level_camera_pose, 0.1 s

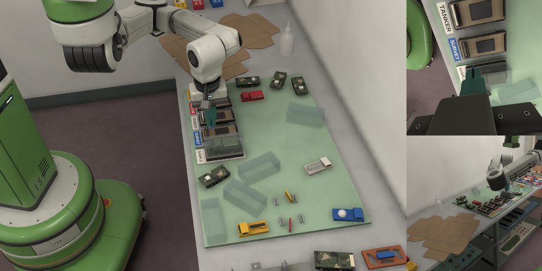R -43 823 874, 0 100 0, 99 0 12, 2. Base. Camera 935, -6 71 70, 100 8 0
R489706469500600500599500512002 B500500500

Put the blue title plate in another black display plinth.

R485712475500600500599500513000
